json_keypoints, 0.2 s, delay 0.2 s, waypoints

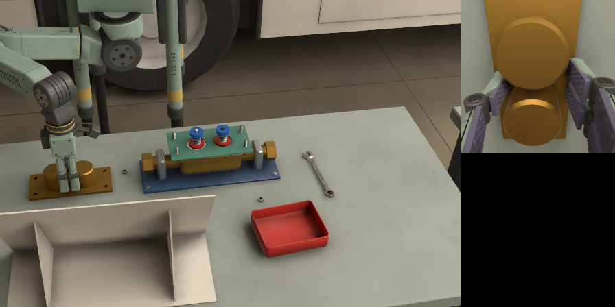R 613 -88 35, 0 0 -100, 98 18 0, 58. Base. Camera 1814 242 1130, -76 3 -65, 2 100 3
{"arm": {"points": [613.1, -88.1, 155.1, 574.8, -94.8, 35.1, 651.3, -81.0, 35.0]}, "base": [0.0, 0.0, 0.000]}

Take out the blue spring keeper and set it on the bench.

{"arm": {"points": [612.3, -81.4, 202.1, 573.4, -87.7, 82.3, 650.1, -74.9, 81.9]}, "base": [-0.1, 0.2, 0.000]}
